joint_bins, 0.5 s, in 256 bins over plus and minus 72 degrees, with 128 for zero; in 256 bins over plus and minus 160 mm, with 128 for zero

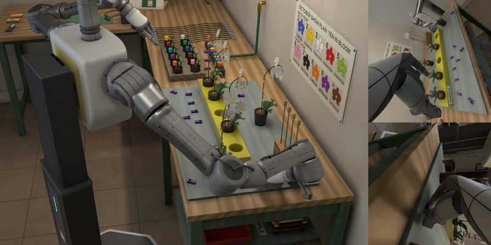R joints 19 54 -18 76 112 -94 -157, 522 -405 19, 39 58 -71, -83 56 0, 0, tips 18 42 122, 18 69 125, 7 47 81, -11 44 72. L joints -13 83 27 137 103 -58 -55, 463 381 332, 50 5 -86, -9 100 0, 55, tips 11 -2 134, 16 -100 135, 7 -47 80, -11 -44 71. Torso joints 811. Base. Camera -464 -1378 1163, 45 71 -54, 84 -54 -2

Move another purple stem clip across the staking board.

124 132 131 138 132 131 134 0 130 144 120 131 113 120 128 128 123 128 128 125 127 128 129 128 128 128 128 136 128 128 128 128 128 128 128 128 128 128 128 128 127 128 128 128
